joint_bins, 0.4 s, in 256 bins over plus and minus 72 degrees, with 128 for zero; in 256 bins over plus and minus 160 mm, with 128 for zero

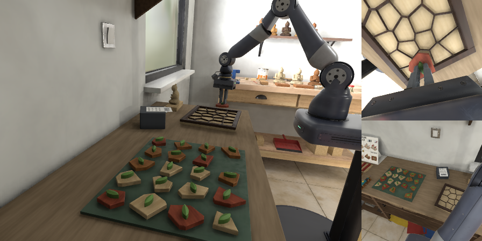R joints 20 47 83 0 50 -92, 517 -162 78, -1 0 -100, 95 -31 -1, 12. Torso joints 535. Base. Camera 430 1073 344, 24 -92 -30, -96 -27 5

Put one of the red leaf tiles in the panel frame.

129 130 128 128 127 126 1 128 128 128 128
